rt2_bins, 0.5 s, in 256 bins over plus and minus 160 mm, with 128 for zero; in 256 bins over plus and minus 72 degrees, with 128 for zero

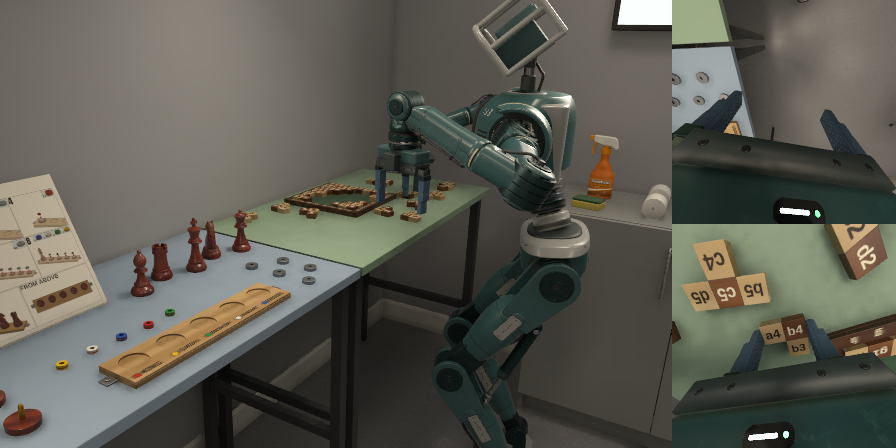R 389 -376 823, 0 0 -100, 37 93 0, 59. L 266 439 1013, 0 1 -100, -86 50 0, 110. Base. Camera 23 1690 1373, 28 -91 -31, -95 -30 2

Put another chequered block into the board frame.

0 131 132 143 128 128 121 146 128 128 128 128 128 128 0 128 128 128
